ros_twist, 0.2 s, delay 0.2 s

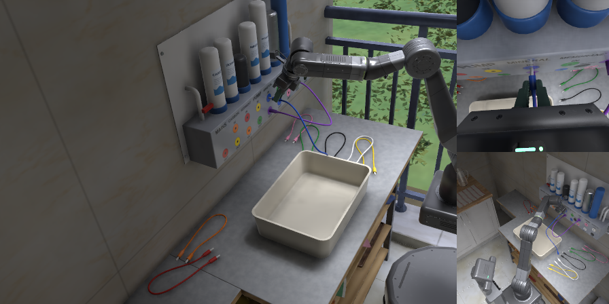R 708 175 1187, 48 -2 -88, -3 -100 0, 12. Base. Camera -15 1428 1992, 51 -64 -58, -83 -54 -13

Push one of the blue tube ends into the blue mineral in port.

twist: {linear: {x: 0.024, y: -0.001, z: 0.003}, angular: {x: -0.01, y: -0.03, z: 0.00}}
gripper: {position: 0.000}
cmd_vel: {linear: {x: 0.000, y: 0.000}, angular: {z: 0.00}}
